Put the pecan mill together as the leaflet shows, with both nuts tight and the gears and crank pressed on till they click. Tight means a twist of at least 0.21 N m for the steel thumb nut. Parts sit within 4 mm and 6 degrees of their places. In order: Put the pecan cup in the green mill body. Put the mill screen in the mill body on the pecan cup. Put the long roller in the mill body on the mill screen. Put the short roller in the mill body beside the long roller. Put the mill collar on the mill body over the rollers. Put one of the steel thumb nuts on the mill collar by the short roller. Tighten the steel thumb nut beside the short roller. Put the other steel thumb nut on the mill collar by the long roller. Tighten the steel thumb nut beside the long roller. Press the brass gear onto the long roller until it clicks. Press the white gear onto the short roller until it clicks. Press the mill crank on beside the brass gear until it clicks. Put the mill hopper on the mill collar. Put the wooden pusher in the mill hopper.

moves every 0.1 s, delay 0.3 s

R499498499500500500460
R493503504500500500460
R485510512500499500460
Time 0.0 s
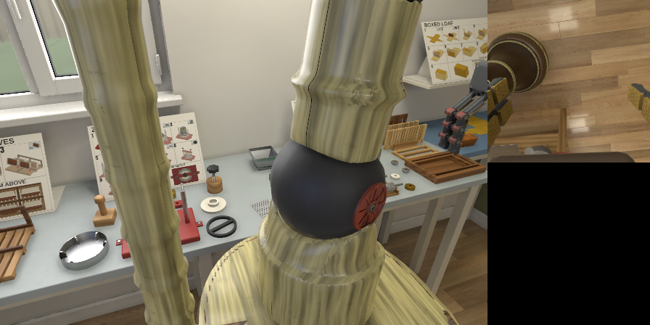C529 R621579398499600500598501521132e552449347

R475518521
R469523528501498500500
R465527532501498500463
R463528532501498500500
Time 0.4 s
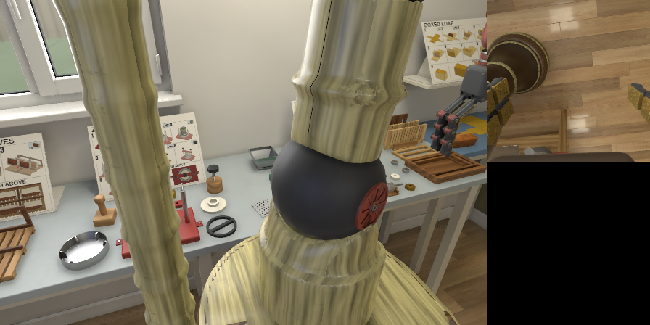C529 R618582401499600499598501522129e552449349

R464527532501498500500
R464527531501498500500
R464526532501498501500
R464527532502498501500
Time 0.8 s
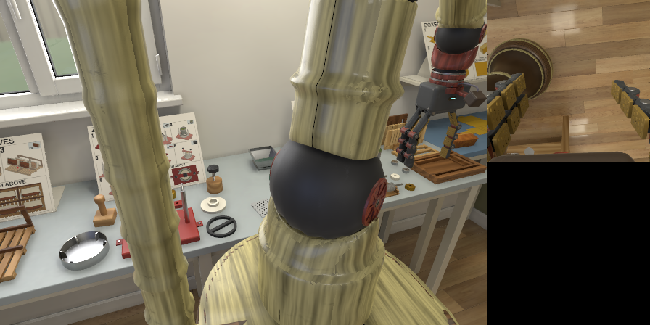C529 R603593414500600499597500524096e551452357

R464527532502498500500
R464527532501498500500
R463527532501498500500
R464528532501498501500
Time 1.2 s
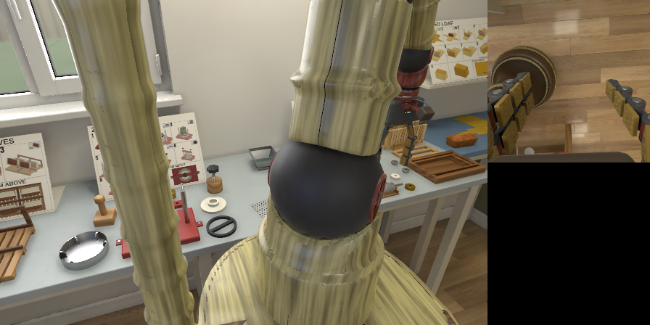C529 R589605427500600499596500527089e550457368

R464527532501497501500
R465526533
R464527532502498500500
R463527532502498500500
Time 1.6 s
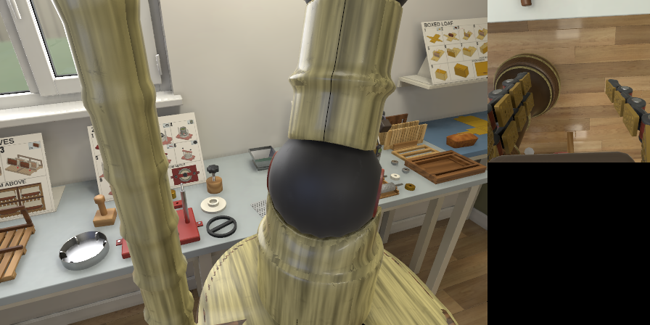C529 R574617441500600499596500530089e547464381

R463527532
R464527533501498501500
R466526532501497501500
R468524530
